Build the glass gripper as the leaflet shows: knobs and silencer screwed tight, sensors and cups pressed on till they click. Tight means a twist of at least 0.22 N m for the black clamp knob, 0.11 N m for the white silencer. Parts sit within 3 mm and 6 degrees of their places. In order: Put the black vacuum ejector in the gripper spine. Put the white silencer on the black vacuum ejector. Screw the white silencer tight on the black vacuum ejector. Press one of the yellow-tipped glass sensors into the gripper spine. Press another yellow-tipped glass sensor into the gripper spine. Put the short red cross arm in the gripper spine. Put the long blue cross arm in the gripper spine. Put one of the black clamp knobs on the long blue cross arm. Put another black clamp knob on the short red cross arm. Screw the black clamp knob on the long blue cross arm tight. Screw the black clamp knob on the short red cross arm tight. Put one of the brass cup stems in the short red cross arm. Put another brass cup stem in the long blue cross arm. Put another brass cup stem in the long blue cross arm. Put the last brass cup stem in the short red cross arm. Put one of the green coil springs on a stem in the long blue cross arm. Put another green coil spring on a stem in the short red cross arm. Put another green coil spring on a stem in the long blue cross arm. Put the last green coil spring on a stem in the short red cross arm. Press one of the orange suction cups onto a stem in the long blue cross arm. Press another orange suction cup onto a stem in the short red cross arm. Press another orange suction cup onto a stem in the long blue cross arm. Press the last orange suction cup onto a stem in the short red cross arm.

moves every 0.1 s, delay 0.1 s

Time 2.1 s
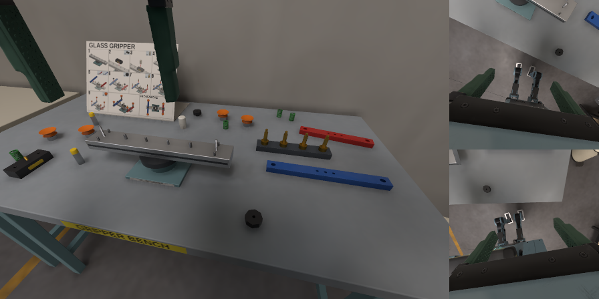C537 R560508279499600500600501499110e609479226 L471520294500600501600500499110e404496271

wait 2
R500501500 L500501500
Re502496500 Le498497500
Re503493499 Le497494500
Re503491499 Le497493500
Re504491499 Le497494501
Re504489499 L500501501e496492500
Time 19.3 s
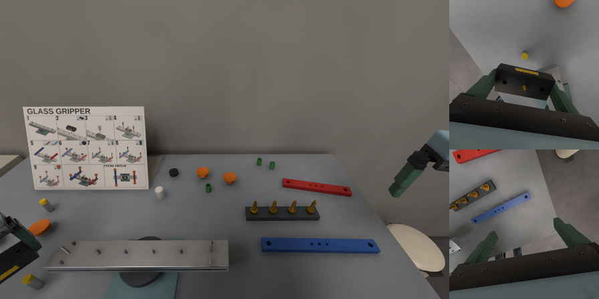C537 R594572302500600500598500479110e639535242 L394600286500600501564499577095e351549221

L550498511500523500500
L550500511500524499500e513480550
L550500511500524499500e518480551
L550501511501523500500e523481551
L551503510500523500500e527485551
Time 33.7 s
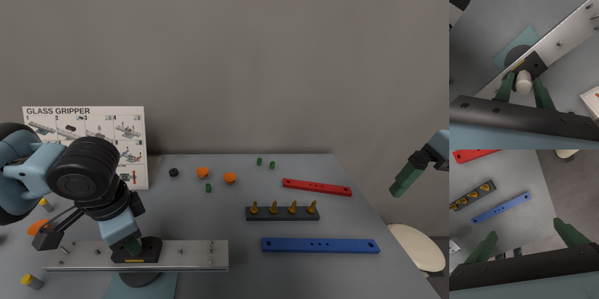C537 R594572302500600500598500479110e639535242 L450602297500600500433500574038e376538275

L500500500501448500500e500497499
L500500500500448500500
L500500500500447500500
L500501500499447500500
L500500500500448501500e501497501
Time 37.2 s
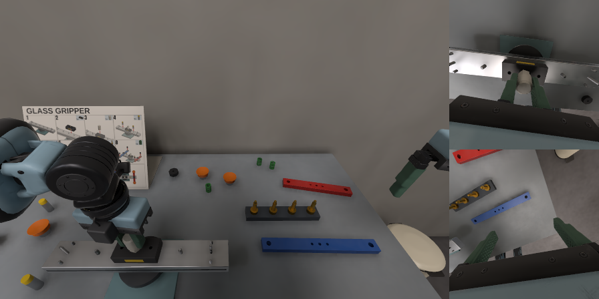C537 R594572302500600500598500479110e639535242 L450601297500600500598500479027e376534275

L500500500500553500500
L500500500500553499500e501501500
L500500500500553499500
L500500500500553499500
L500501500500553500500e499502500
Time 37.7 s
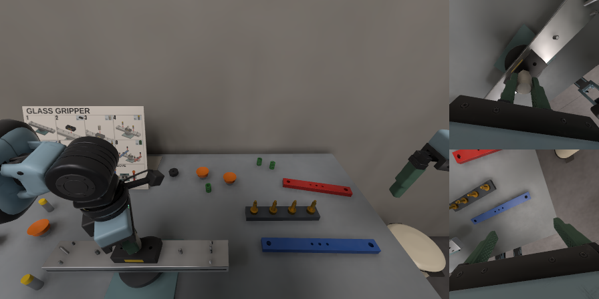C537 R594572302500600500598500479110e639535242 L450601297500600500536500407027e376535275

L500501500500552500500
L500501500500553500500
L500500500499553499500e500502500
L500500500499553499500
L500501500500553500500e499501500
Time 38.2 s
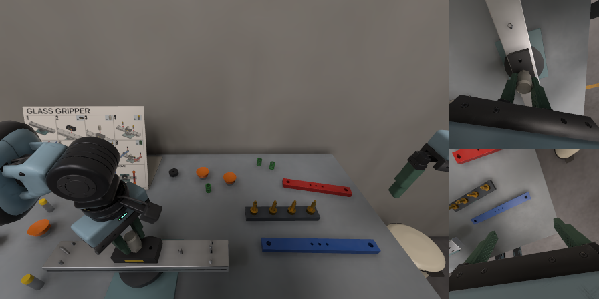C537 R594572302500600500598500479110e639535242 L450602297500600500443500418027e376536275

L500501500500552500500
L500501500500552500500e499501500
L500501500500553500500
L500501500500553500500e500499500
L500501500499553500500
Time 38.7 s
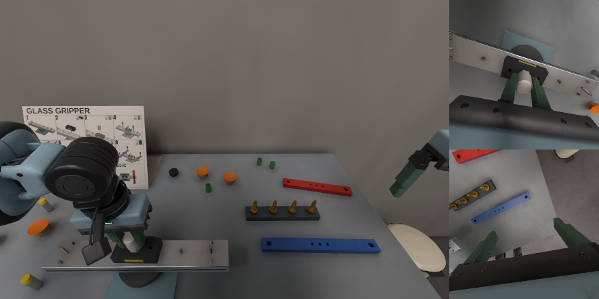C537 R594572302500600500598500479110e639535242 L450601297500600501400500502027e376537275

L500501500499553500500
L500501500500553500500
L500501500500553500500e499500500
L500501500500549500500
L500501500500531501500
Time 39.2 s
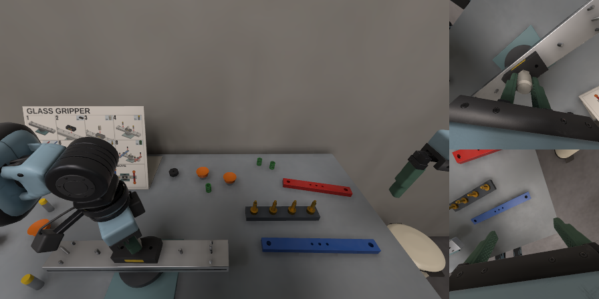C537 R594572302500600500598500479110e639535242 L450602297501600500446500584027e376538275

hold
hold
hold
L499501501500499500511
L499501501500495500500
L500500500500476501500
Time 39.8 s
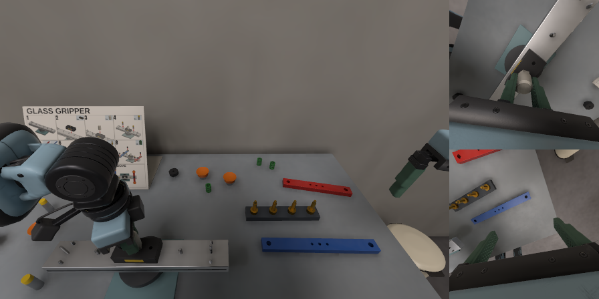C537 R594572302500600500598500479110e639535242 L450602297501600500462500593029e375538275

L500500500499457501500e501497501
L500500500500449500500
L500500500500448501500
L500500500500448501500e502496501
L500500500500447500500
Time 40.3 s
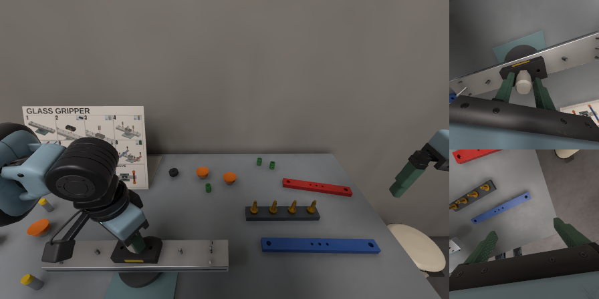C537 R594572302500600500598500479110e639535242 L450602297500600500411500545038e376538275

L500499500501447500500
L500500500500448500500e501497500
L501500500500448500500
L500500500500447501500
L500500500500447501500
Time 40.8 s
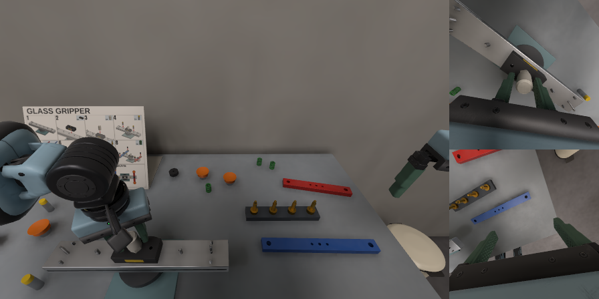C537 R594572302500600500598500479110e639535242 L450602297500600500413500451038e376536275

L500500500500448500500e501498500
L500500500500448500500
L500500500500447500500
L500500500500447500500e501498500
L500500500500448500500
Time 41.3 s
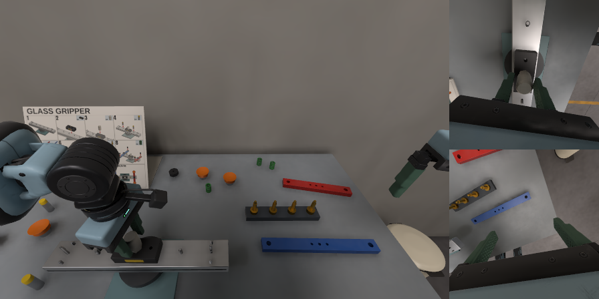C537 R594572302500600500598500479110e639535242 L450602297500600500493500400038e376536275

L500500500500448501500e502496501
L500500500500447501500
L500500500500447500500
L500500500500447500500e501498500
L500500500500448500500
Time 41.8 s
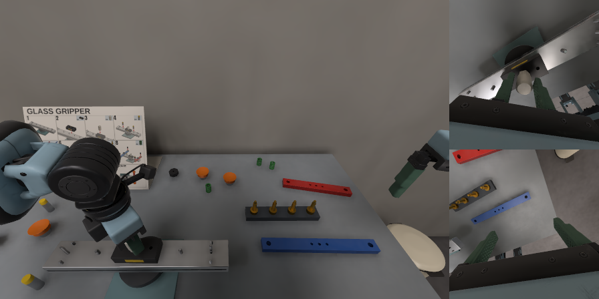C537 R594572302500600500598500479110e639535242 L450602297500600500579500438038e376535275

L500500500500448500500e499497499
L500501500500447500500
L500500500500447500500e499496499
L500499500500448500500
L500500500500451500500
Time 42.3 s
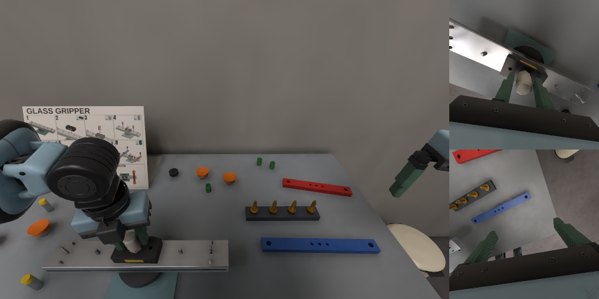C537 R594572302500600500598500479110e639535241 L450602297500600500595500531038e376533274

L500499500500469500500
L500500500500489500500
hold
hold
L500500500500501500463
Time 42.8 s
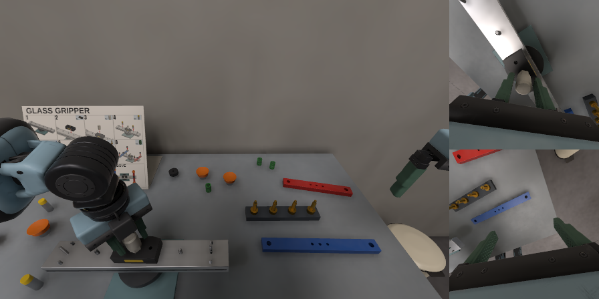C537 R594572302500600500598500479110e639534241 L450601297500600500571500571038e376533274

L500500500500505500500
L500500500500523500500e500500500
L500500500500542500500
L500500500500551500500e499501500
L500500500500553500500
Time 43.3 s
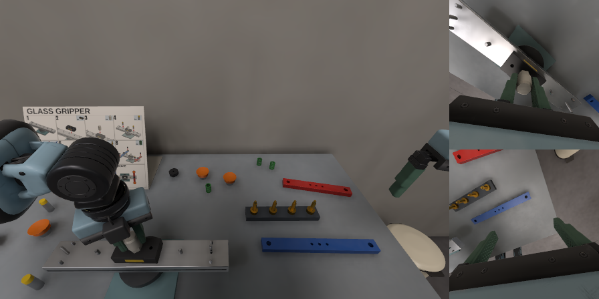C537 R594572302500600500598500479110e639535242 L450602297500600500594500535027e376534275

L500500500500553500500e499502500
L500500500500552500500
L500500500500552500500e500499500
L500500500500553500500
L500500500500553500500
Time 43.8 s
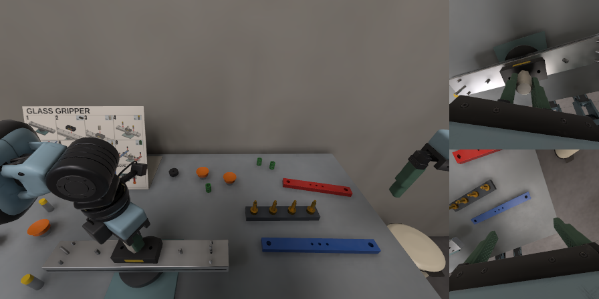C537 R594572302500600500598500479110e639535242 L450602297500600500581500442027e376535275

L500500500500552500500e499502500
L500500500500552500500
L500501500500553500500e499502500
L499501500500553500500
L499501500500553500500e501499500
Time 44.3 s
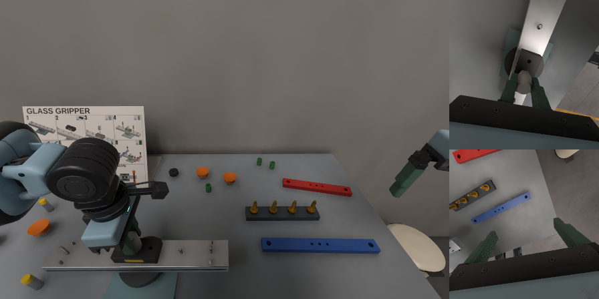C537 R594572302500600500598500479110e639535242 L450602297500600500497500400027e376536275

L500501501499553500500
L500501501499553500500
L500501501500552499500
L500501500500552499500e498502499
L500501500500553500500
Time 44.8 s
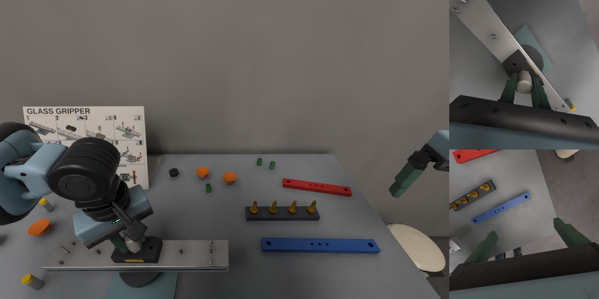C537 R594572302500600500598500479110e639535242 L450602297500600500415500447027e376537275

L500501501500553500500e501500501
L500501501500552499500
L500501501500552499500
L500501500500552500500e501501501
L500501500500553500500
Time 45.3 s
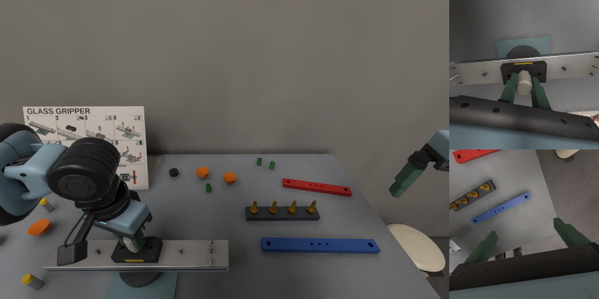C537 R594572302500600500598500479110e639535242 L450602297500600500409500541027e376538275

L500501500500553500500e499501500
L500501500500549500500
L500501500500531500500
hold
hold
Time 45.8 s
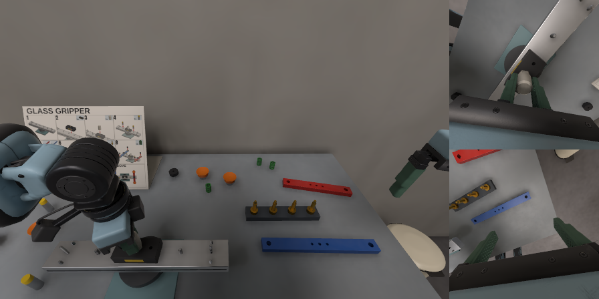C537 R594572302500600500598500479110e639535242 L450602297500600500462500593027e376539275

hold
L500501500500499500511
L500501500500495500500
L500501501500477500500e501496500
L500500501499458501500
L500499500500450501500
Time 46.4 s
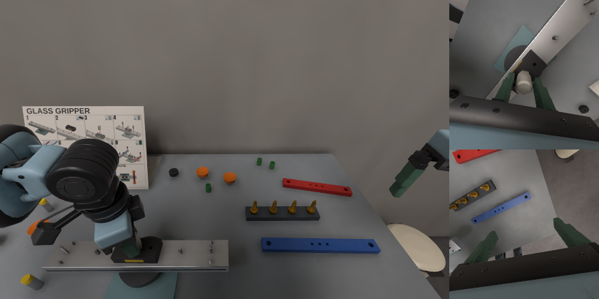C537 R594572302500600500598500479110e639535242 L450602297500600500449500586038e376538275

L500500500500448500500
L500500500500448500500e499496499
L500500500500448500500
L501499500500448501500
L500500500500447501500
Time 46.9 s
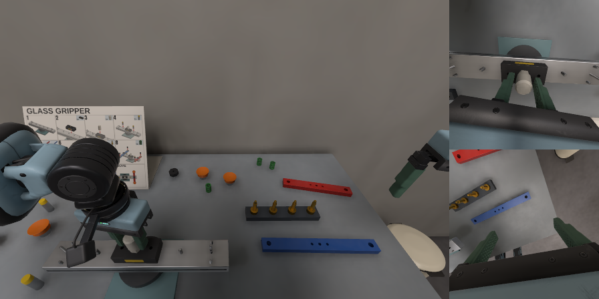C537 R594572302500600500598500479110e639535241 L450602297500600500400500508038e376537275

L500501500500447500500e499498499
L500500500500448500500
L500500500500448501500
L500500500500448501500e500496500
L500500500500448500500
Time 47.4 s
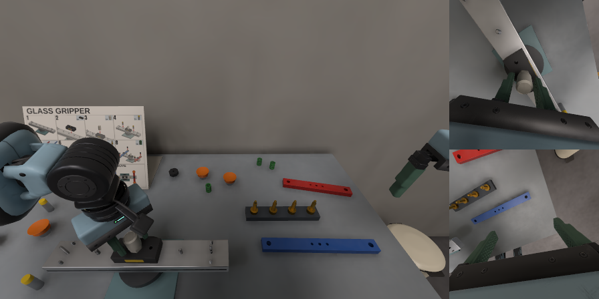C537 R594572302500600500598500479110e639535242 L450602297500600500438500422038e376537275

L500499500500447500500
L500500500500447501500
L500500500500448501500e502497501
L500500500500448500500
L500500500500448500500
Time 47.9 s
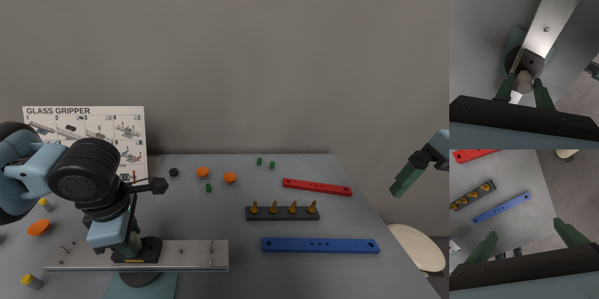C537 R594572302500600500598500479110e639535241 L450602297500600500530500405038e376536275

L500501500500448500500e501496500
L500500500500448500500
L500500500500447500500
L500500500500447501500
L500500500500448501500e501498501
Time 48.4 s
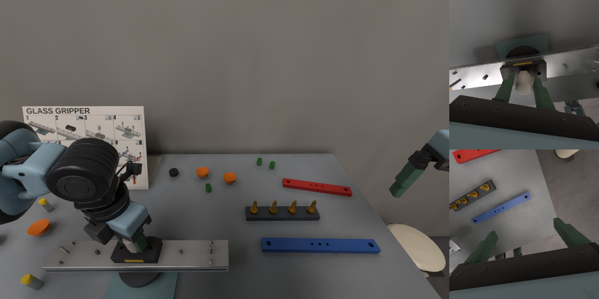C537 R594572302500600500598500479110e639535242 L450602297500600500596500472038e376535275

L500500500500448500500
L500500500500448500500e500495499
L500500500500451500500
L500500500500469500500
hold
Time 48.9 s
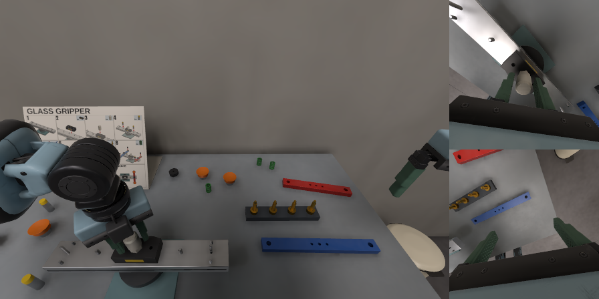C537 R594572302500600500598500479110e639535242 L450602297500600500579500562038e377533275

hold
hold
L500499500500501500462
L500500500500505500500
L500500500500523500500
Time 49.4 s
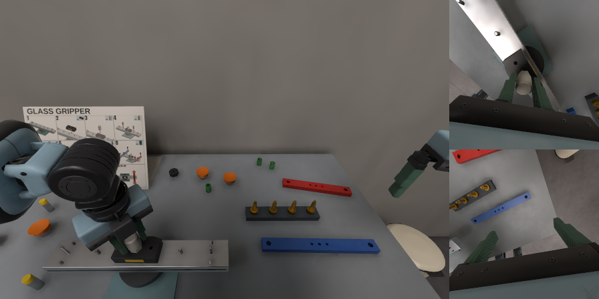C537 R594572302500600500598500479110e639535242 L450602297500600500573500568027e376534275

L500500500500543500500
L500500500500552500500e499501500
L500500500500553499500
L500500500500553500500e499501500
L500501500500553500500
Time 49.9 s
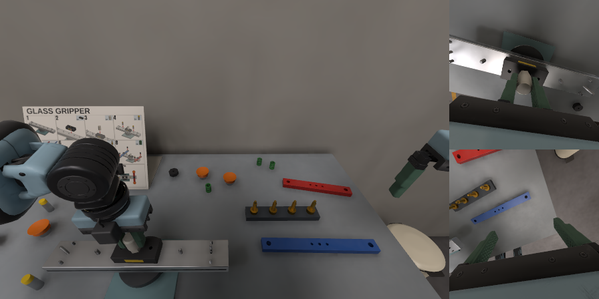C537 R594572302500600500598500479110e639535242 L450602297500600500600500494026e376535275

L500501500500553500500e499502500
L500500500499553499500
L500501500499553499500e500501500
L500501500500552499500
L500501500500553500500
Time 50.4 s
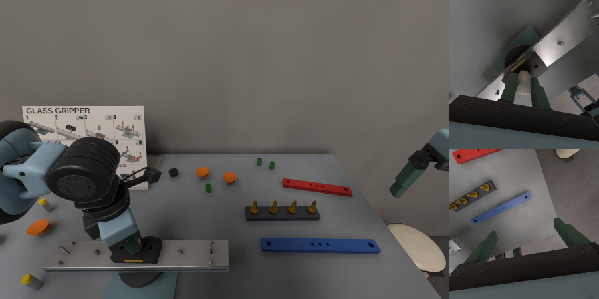C537 R594572302500600500598500479110e639534241 L450602297500600500550500413026e376535275

L500501500500553500500e499502500
L500501500500553499500
L500501500499553499500e498501499
L500501500499553500500
L500501500500553500500e500499500
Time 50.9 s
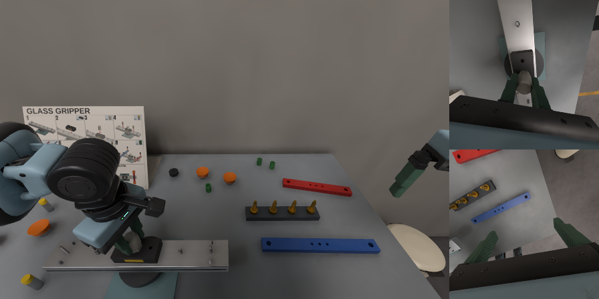C537 R594572302500600500598500479110e639535242 L450602297500600500455500411026e376536275

L499501500500553499500
L499501500500551500500
L500501501500541500500
L500501501500531500500
L500501501500527500500e502497501
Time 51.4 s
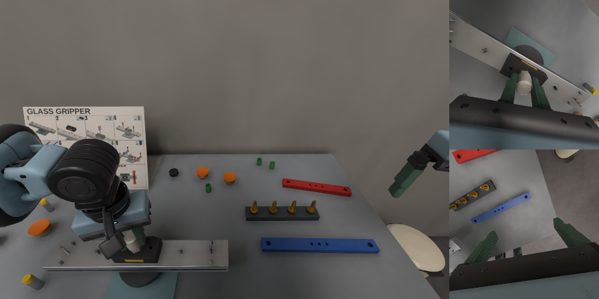C537 R594572302500600500598500479110e639535242 L450602297500600500403500477026e376538275

L500501501500526500500
L500501501500525500500
L500501501500525500500
L500501501500526500500
L500501501500525500500
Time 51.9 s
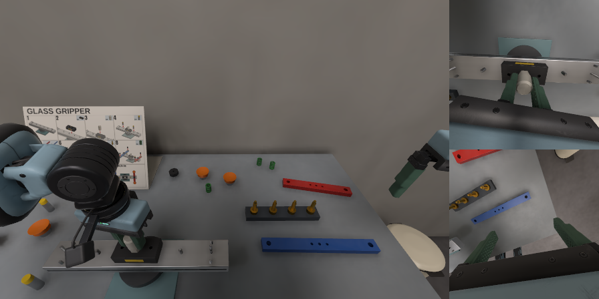C537 R594572302500600500598500479110e639535242 L450602297501600500403501524026e376538275

L500501501500518501500
L500500500500492500500
hold
hold
hold
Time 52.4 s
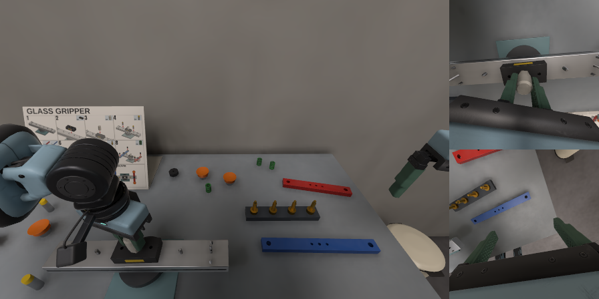C537 R594572302500600500598500479110e639535242 L450602297501600500405501531026e375539275

hold
L500500500500499500515
hold
hold
hold
L500493500
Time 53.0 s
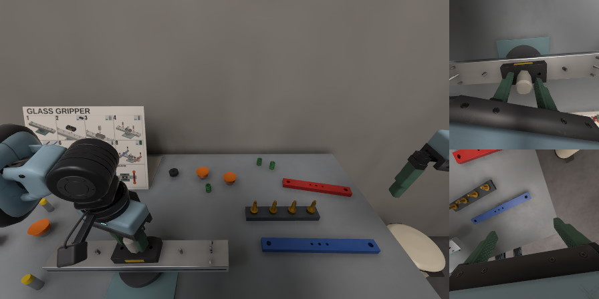C537 R594572302500600500598500479110e639535242 L450602297501600500405501531041e375539275

L500478500
L497469500500495500500e498482494
L491471499500485500500e493484489
L483481497500474501497e487492485
L477492496500464501500e484499480
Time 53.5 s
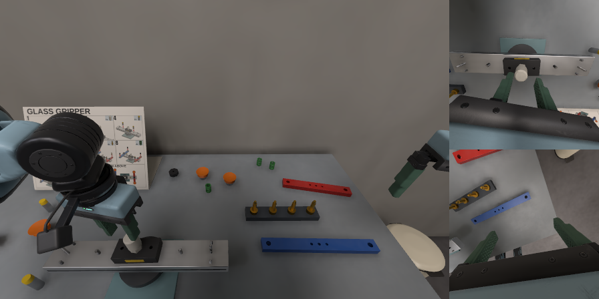C537 R594572302500600500598500479110e639535242 L447591297501600500401501516041e374533272

L474499496500458500500e482502477
L474503495500456500500
L473505496500456501500
L472506496499456501500
L471508495499456500500
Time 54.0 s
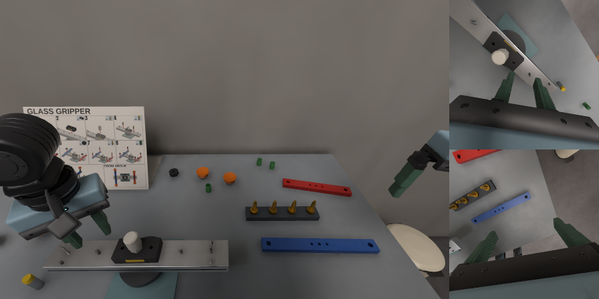C537 R594572302500600500598500479110e639535242 L433591295500600500419500441038e365535260

L471509495500456500500e485509473
L471510495500456501500e487508474
L472509495500456501500e487508474
L472509495500456500500e489510473
L472509496500456500500e491510474
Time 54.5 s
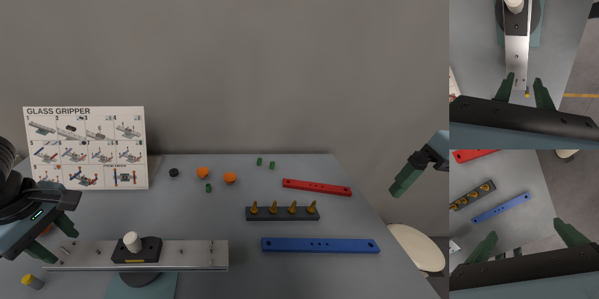C537 R594572302500600500598500479110e639535241 L417596292500600500489500401038e357540245

L472510496500456500500
L473511495499456500500
L473511495499456501500
L473512495500456501500
L472512496500455500500
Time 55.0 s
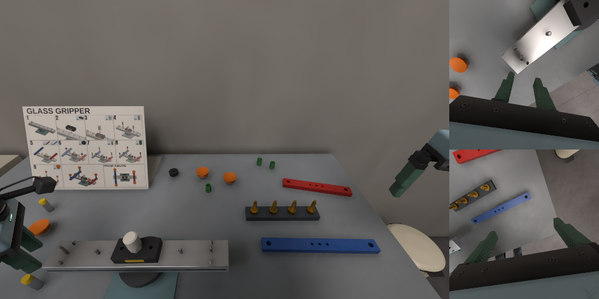C537 R594572302500600500598500479110e639535241 L402601290500600500566500425038e353546231

L472513496500456500500
L474515496500458501500
L478517496499460500500
L483520497500469500500
L489524498500485500500
